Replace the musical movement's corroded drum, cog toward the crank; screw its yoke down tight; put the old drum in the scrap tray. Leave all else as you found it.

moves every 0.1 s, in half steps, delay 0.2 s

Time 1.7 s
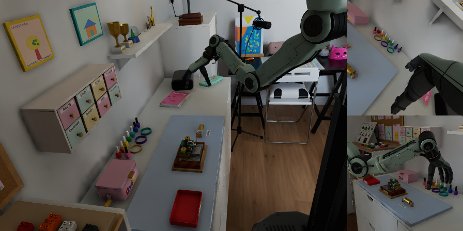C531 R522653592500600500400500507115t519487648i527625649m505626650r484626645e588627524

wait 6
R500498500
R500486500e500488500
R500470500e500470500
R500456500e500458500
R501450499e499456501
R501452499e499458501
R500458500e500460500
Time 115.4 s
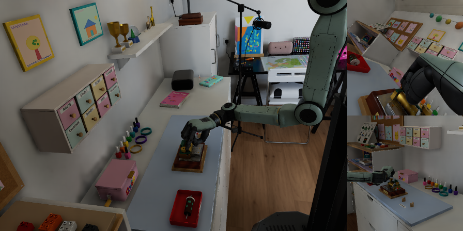C531 R498676475438573470435432468000t527553597i524556648m507553589r486548580e619635460

R489506544i500499500
R515506543i500498499
R535506524i500497499
R544504497
R533504470i500497499
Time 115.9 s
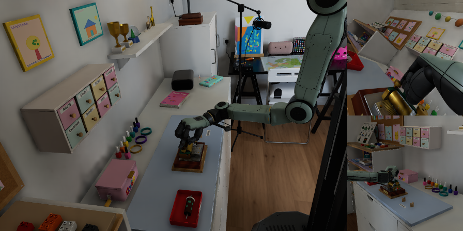C531 R493677481439573470435432468000t527553597i523559650m507553589r486548580e613635464

R512506454i500496499
R484506458
R462504476
R458506505
R464506530
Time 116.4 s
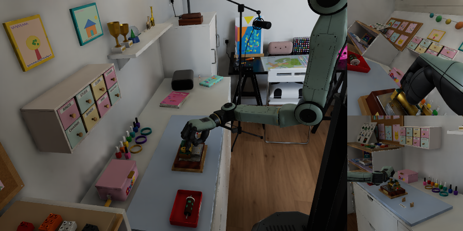C531 R498677475439573470434432468000t527553597i524555648m507553589r486548580e619635460

R489506544
R516504542i500497499
R536502523i500496499
R544502497
R533504470i501494498
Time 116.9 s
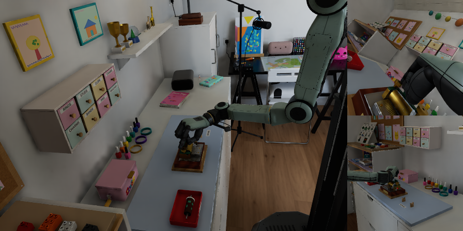C531 R493677481439573470435432468000t527553597i523561650m507553589r486548580e613635464

R511504456
R483504460
R462504476
R458504505
R464504530
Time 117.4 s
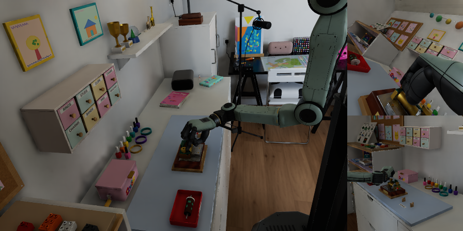C531 R498677475439573470434432468000t527552597i524555648m507553589r486548580e619635460

R489504544i499500500
R516506545
R536504525i500497499
R545502498
R534502469i501495498
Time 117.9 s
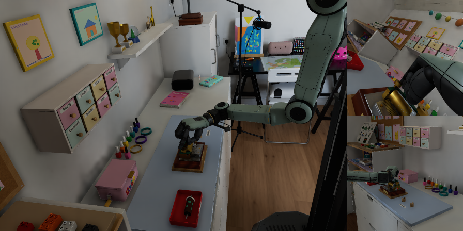C531 R492677481439573470435432468000t527553597i523560650m507553589r486548580e613635464

R512504454i501495498
R483506460i500497499
R462506476
R459506503
R464506530i500501500
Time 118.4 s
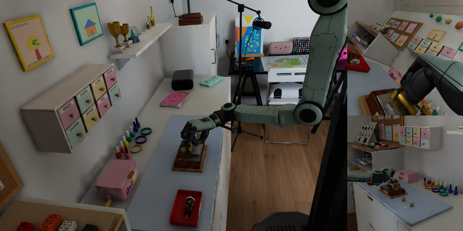C531 R499677476439573470434432468000t527553597i523556648m507553589r486548580e619635460

R489506544
R512504543i500498499
R514504526i500499500
R506504508i500499500
Ri500499500
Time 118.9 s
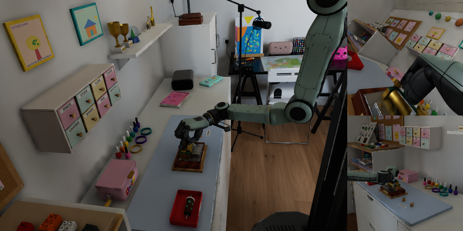C531 R492677481439573470435432468000t527553597i523558649m507553589r486548580e612635465

R501502499i500498499
R507502498i500497499
R525502496
R539502487i500498499
R533502467
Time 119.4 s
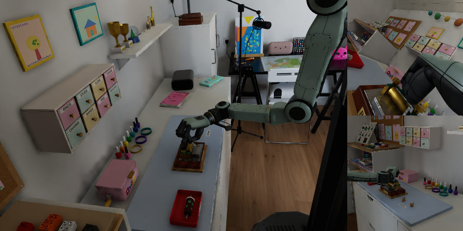C531 R493677483439573470434432468000t527553597i523558649m507553589r486548580e613635465

R512502454
R481502458
R459502476
R458502507
R467500533
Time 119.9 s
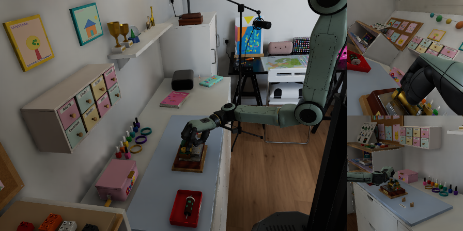C531 R498677475439573470434432468000t527552597i524555648m507553589r486548580e619635460

R491500546i499501501
R518502546i499501500
R538502527i500498499
R545502498i500495499
R533502470
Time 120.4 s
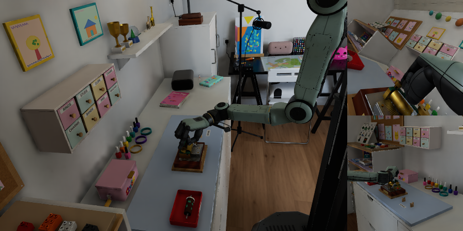C531 R492677481439573470435432468000t527553597i522561650m507553589r486548580e612635464

R512502457i501494498
R484504461
R462502479
R459502506
R467500530
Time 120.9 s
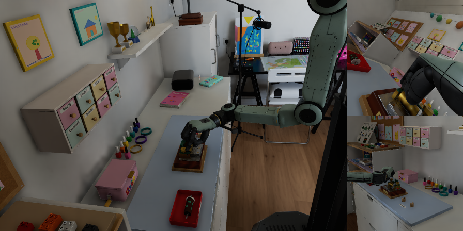C531 R499677476439573470434432468000t527553597i523556649m507553589r486548580e619635460

R491500546i499501500
R518502546
R539502525i500499500
R545504498
R533504470
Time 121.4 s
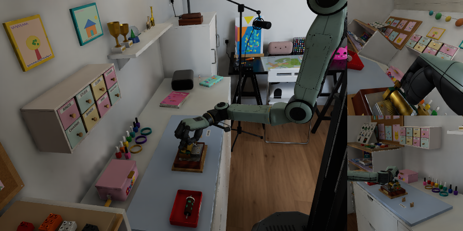C531 R492677481439573470435432468000t527553597i523559649m507553589r486548580e612635464

R512504457i500498499
R484504461
R464502477
R459500506
R469500531
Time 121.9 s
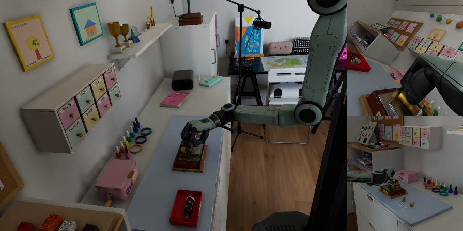C531 R497678475439573470434432468000t527552597i523556648m507553589r486548580e618635460

R492500544i499502501
R515502543i499502501
R515504528
Ri500499499
Ri500498499
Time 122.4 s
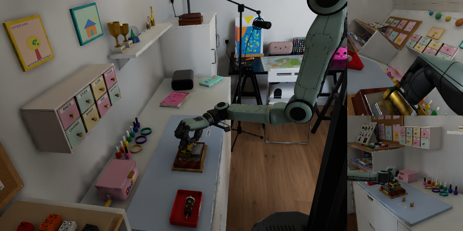C531 R492677480439573470435432468000t527553597i523559649m507553589r486548580e612635465

R500500500i500499500
R500498497i500496499
R499490483
R497486470
R490498475i500498499
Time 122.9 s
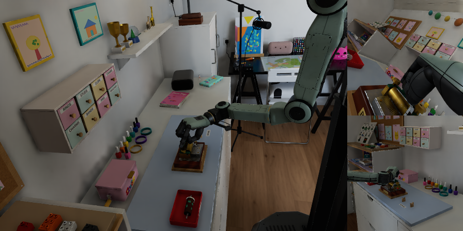C531 R493677482439573470434432468000t527553597i523560650m507553589r486548580e612635465

R488512492i499500500
R499512518i500501500
R517506535i500499500
R534504523i500499500
R542504498
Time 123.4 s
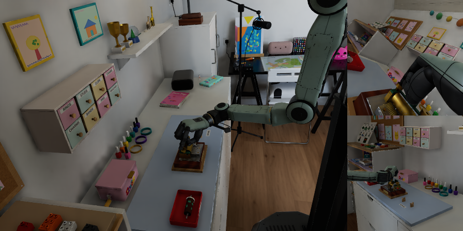C531 R492677479439573470434432468000t527553597i523559649m507553589r486548580e613635464

R531502472i500497499
R511502456
R483504460i500498499
R461502478
R458500507
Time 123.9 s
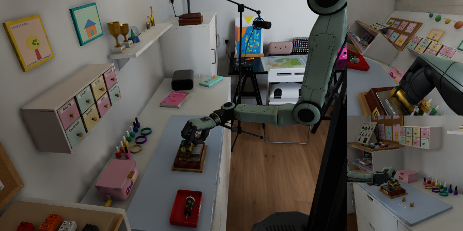C531 R499677477439573470434432468000t527553597i523557649m507553589r486548580e619635460

R469500531i500502501
R493500546
R515500543i500501500
R518494530i500498499
R512488514501500499500
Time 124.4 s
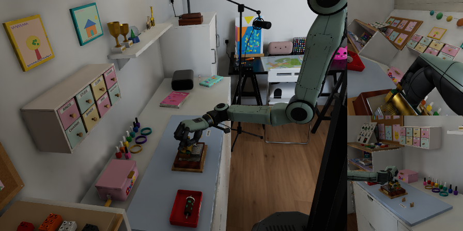C531 R491677479439573470435432468000t527553597i523560650m507553589r486548580e612635464

R504476498503500494500i500501500
R501468490505500488500
R499468486512498478500
R498472485517496467500
R497476486518498462500
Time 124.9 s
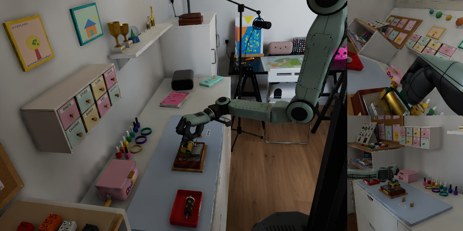C531 R494673482442576471431435466000t527552597i524556648m507553589r486548580e614635463

R497478486520498464500
R497482489516498471500
R498488493509500481500
R498492496504500490500
hold
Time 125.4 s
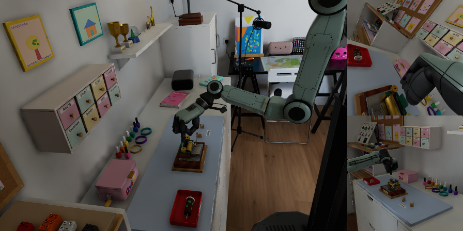C531 R494667479470594484417466456000t527552597i524556648m507553589r486548580e609634465

hold
hold
Ri499503501
Rt500501509i499512503m500499505
Rt498492534i499528506m499506527
Rt495463550i502552503m499526549
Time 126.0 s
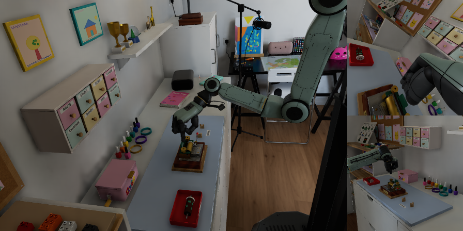C531 R494666478474596486415471456000t527552597i523557649m507553589r486548580e608634465

Rt494442540i505552500m501564551
Rt495445517i507540496m502560531
Rt498469501i505522495m501544509
Rt499486498i504511497m501519500
Ri502506498
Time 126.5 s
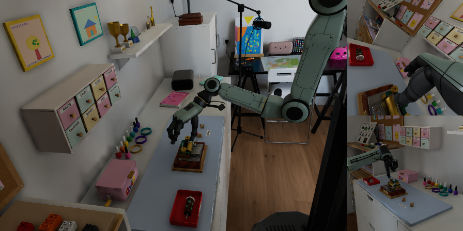C531 R494666478474596486415471456091t521500650i527614652m508607649r486548580e608634465

hold
hold
hold
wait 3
R499508499507496490500t500505501i500501499m500499500
R496518496512492478500t500509501i500497499m500495500
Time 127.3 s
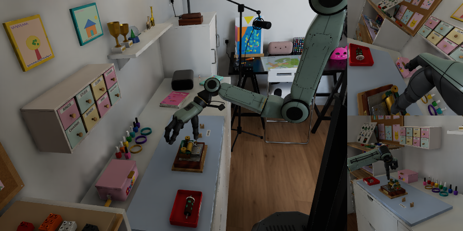C531 R494666478474596486415471456115t520487647i531622650m508625650r486548580e608634465

R490530493518488468500t500511501i500495499m500492500
R490540493521488465500t500511500i500492499m500490500
R493542496513492477500t499511500i500491499m500489500
R499536499505498491500t499511500i500490500m500489500
R503520500t500511500i500490500m500489500
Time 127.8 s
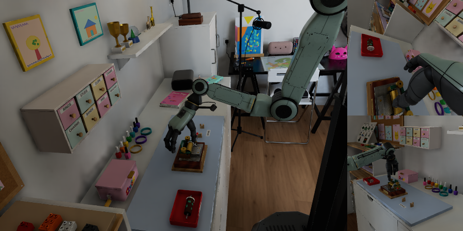C531 R494674477498600499416498446095t520501649i530614650m508616649r486548580e597632468

Rt500511500i500490500m500489500
Rt500511500i500490500m500489500
Rt500510500i500489500m500489500
Rt500509500i500489500m500489500
R500500500t500508500i500489500m500489500
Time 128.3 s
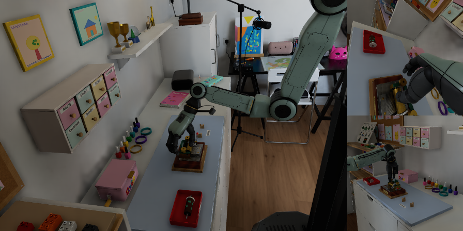C531 R494678477500600500416500446061t519518649i530597650m508598650r486548580e596632468

Rt500504500i500494500m500494500
Rt501510498i500495499m500495499r500500498
Rt500499500i501500500m500499500r501500500
Rt500501500i500497500m500497500r500500501
Rt500503500i500499500r500500501
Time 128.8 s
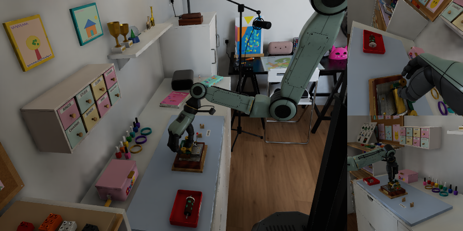C531 R494678477500600500416500446036t520530648i530585649m508585649r486548579e596632468

R500500500t502523494i499490498m499490497r500500497
Rt500499500i500500501m500500501r500500499
R500502500500498500500t499497501i500499501m500498501r500500501
R500504497t499491502i501499501m500498502r500500502
R501506499500498500500i500495500
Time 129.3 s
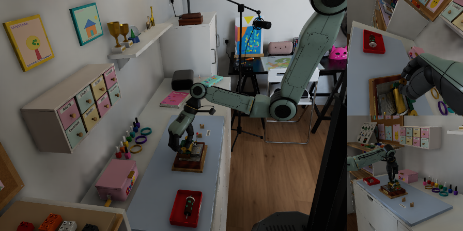C531 R494678477500600500416500446026t520535647i530580649m508581649r487548578e596632468

Ri500495500m500495500
Ri500495500m500495500
Ri500495500m500495500
Rt500502500i500499500m500499499
Rt501510498i499496498m500495497r500500498
R501500501500510500500t502520495i498491496m500491495r500500496
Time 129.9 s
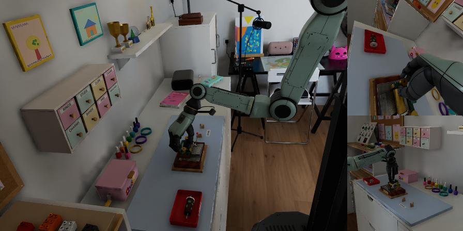C531 R494679477500600500417500445027t519529648i531575650m508575651r487548580e596632468

R501500501500528500500t503528491i498486495m499486494
R503498500500546500500r500500496
R501498499501556501500i498486496m499486495r500500497
R500498500501562501500t504523492m500486494r500500497
R500498500500562500500r500501497
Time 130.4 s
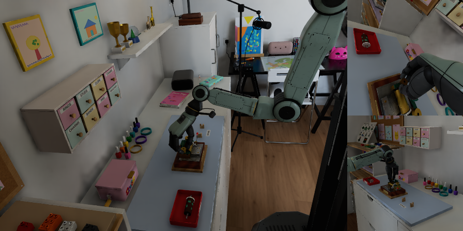C531 R494679477500600499407500462016t519538647i531572649m507573649r487548576e601633466

R500500500500558500500r500501497
R500500500501552501500
R501498499503544500500t507524492r500501497
R500498500501526499500
R500500500500510500500
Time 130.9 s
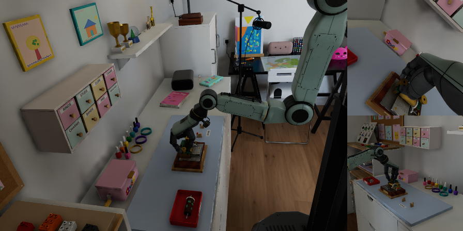C531 R494679477500600499401500512016t517537647i531571649m508573649r487549571e608634461

Rr500501498
hold
Rt507522493i498490496m499487494
Rt503510498i499495499m499494498r500500501
R501498501500500500500t500499500i500501500m500500501r500499501
R501500501500498500500m500501500
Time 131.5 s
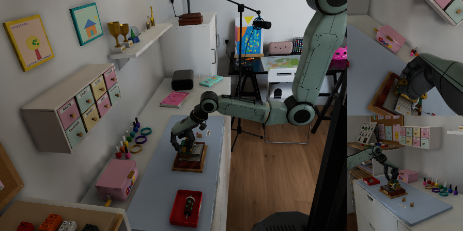C531 R494679477500600500404500528016t517537647i531571649m508573649r487551567e608634461

hold
R500498500t501500500i500501500m500501499
R500496500t500498500i500502500m500502500
R500482503t501494500i500507500m500507500r500500502
R502464507t502493501i499510500m500507500r500499506
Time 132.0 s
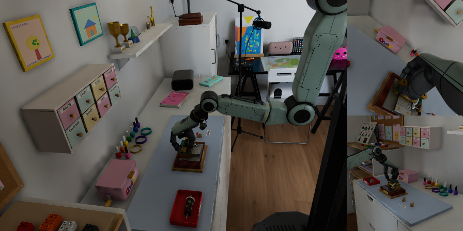C531 R494679477500600500404500527021t517535647i532574650m508576650r487550568e608634461

R510466534500494500500t502496501i499507500r500498507
R519480571500488500500t501499501r500499507
R524496590500486500500r500499505
R524506590500486500500r500500504
R517522562501490499500
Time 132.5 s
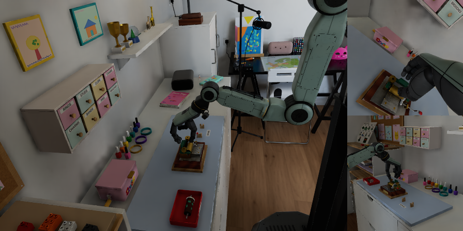C531 R497672488500600500402500521035t519529648i531583650m508583650r487548576e608634462

R508534527501496499500t501500500
R502528504
R500512497500500500500
R500502500
hold
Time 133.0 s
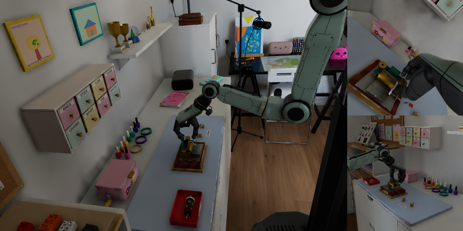C531 R500678499500600500401500515035t519529649i530583650m508583650r487548579e608634465

hold
hold
R500502497t500502500i500499500m500498500
R500504497t500505500i500496500m500495500
hold
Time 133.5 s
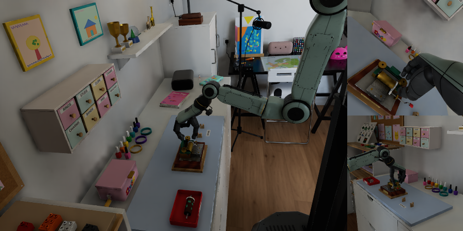C531 R500678499500600500401500515034t520529649i530583650m508583650r487548579e608634465

Rt500504500i500496500m500495500
Rt500504500i500496500m500495500
Rt500504500i500496500m500495500
Rt500504500i500496500m500500499
R501500499500504500500t500499500i500496500m500501500
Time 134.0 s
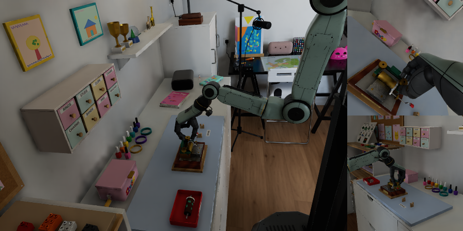C531 R500679499500600500401500515022t520536649i531577650m508576650r487548579e608634464

R501500499500520500500i500496500
R500500500500536500500t501511497i499496499m500493498r500500499
R500500500500548500500t502521494i498492497m499489496r500500496
R500500500500554500500t503530489i498487494m499484493
R500498500503556500500t503522493i498490496m499488495r500500496
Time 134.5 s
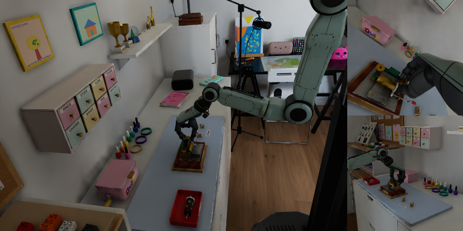C531 R500679498500600500406500534018t520538648i531573650m508576650r487548579e609634463

R501498501503558500500t504520493i498491497r500500497
R500498503500558500500t506523492i498490497m499486494r500500497
R501498501500550500500t510526491i498489496m499485494r500501497
R501498501500540500500t512527490i498488496m499484493r500501497
R500498500500524500500t513526490r500501497
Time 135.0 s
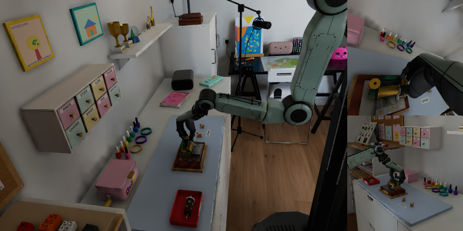C531 R500679498500600500436500577015t513540647i531572649m508576650r487549573e607634462

R500498500t515526490i496487495m500486494r500501497
hold
hold
Ri496485495r500502499
hold
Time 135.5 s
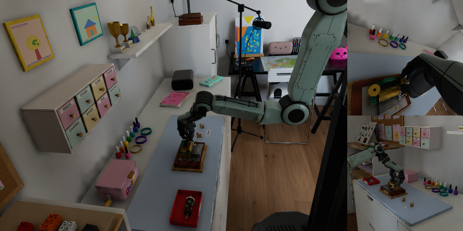C531 R500679498500600500448500585014t516541648i532574650m508574649r487550568e604634462

hold
R500498500500500500500t511524491i497486495m500488495
Rt505511497i499493498m500495498
R500500500500500500500t499500500i500499500m499500500
Rt499500500i500501500m500501500
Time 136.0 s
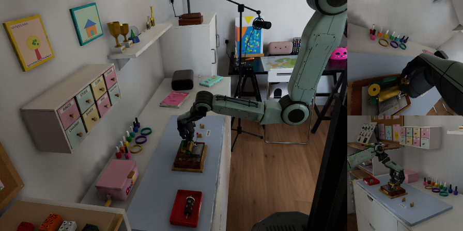C531 R500679498500600500447500585015t517540648i531574650m508574649r487552568e604634462

R500498500t500500499
R500494500t501500500i499501500m501501500
R500478500500498500500t501499500i499502500m500502500
R498462496500490500500t501494500i499506499m500506499r500499502
R498470485500466500500t502492500i500507499m500507499r500498506
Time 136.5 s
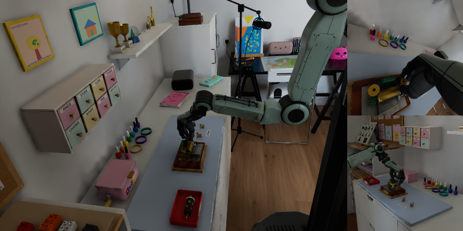C531 R500678498500600500447500585020t516538648i531577650m508576650r487552568e603634462

R495486476499442499500i500505500m500505500r500499506
R493496472500434500500t502496501r500499507
R492498473500434500500r500499506
R493502475500434500500r500498505
R492500473499432501500
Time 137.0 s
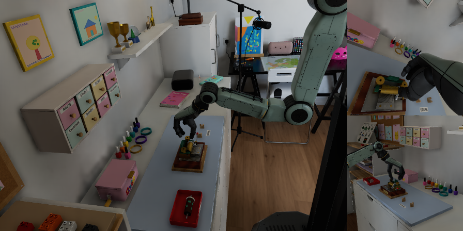C531 R498672493500600500416500554035t518529648i531583650m508583649r487550576e607634462

R493500472497432500500m501500500
R493500472499432499500
R493500472499432499500
R490500472497430500500
R492500471497426500500
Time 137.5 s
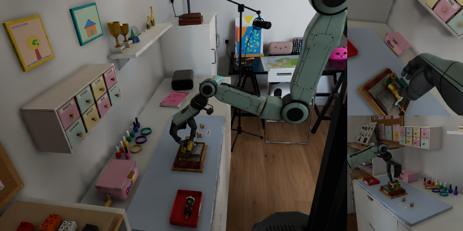C531 R496672485500600501400501492035t519529649i531583650m508583650r487548579e606634464

R492504471499426499500
R492512473499430499500
R494524480499452499500
R498532490499480499500
R501526496497494500500
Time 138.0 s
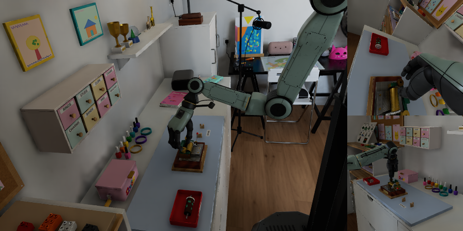C531 R494674478500600501427500432035t519529649i531583650m509583650r487548579e593631470

hold
hold
hold
R499504501t501502500
R500506503500502500500t501505500i500496500m500496500
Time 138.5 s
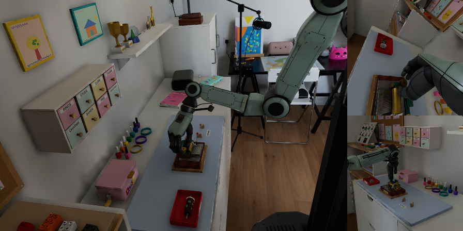C531 R494678477500600500430500428035t519529649i531583650m509583650r487548579e591630471

Rt501506500i500495500
Rt500505500i500495500m500495500
Rt500505500i500495500m500495500
Rt500505500i500495500
Rt500505500i500495500m500495500
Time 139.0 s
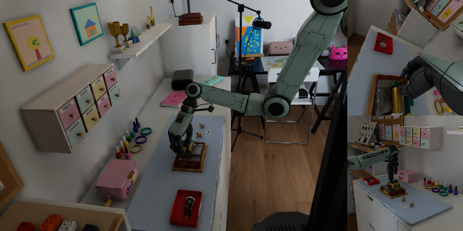C531 R494679477500600500430500429024t520535649i531578650m509578650r487548579e591630471

R500502500500502500500t500501500i500495500m500501500
R500502500500518500500t501511496i499495498m499495498r500500499
R500502500500536500500t502523492i498491496m499490495r500500497
R500502500500552500500t504532488i497487495m499485494r500500496
R500500500501562501500t503523492i498490497m499490496
